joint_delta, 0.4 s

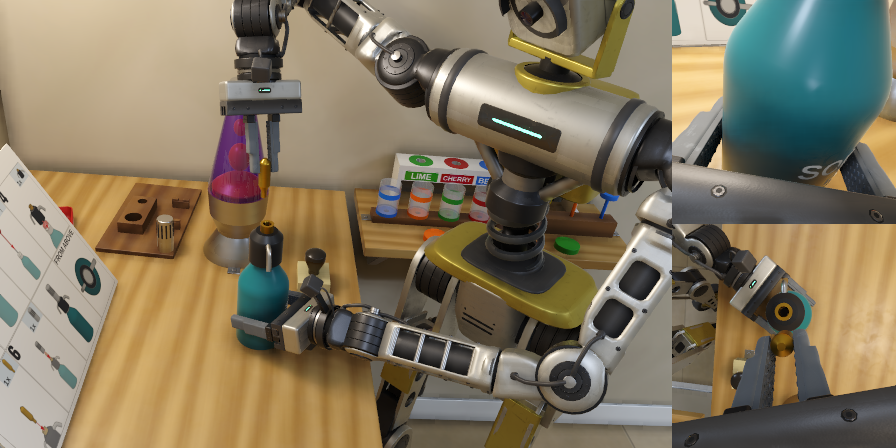R joints 36 109 -26 135 -60 68 -30, 297 -290 303, 18 33 -93, 88 -47 0, 17. L joints 30 -1 -82 74 -108 5 -43, 315 -272 52, 18 -96 -23, -98 -18 0, 81. Torso joints 467. Base. Camera 901 313 728, -68 -52 -52, -65 75 11

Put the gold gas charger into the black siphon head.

R419418595508432535590493 L498500504501496504501489
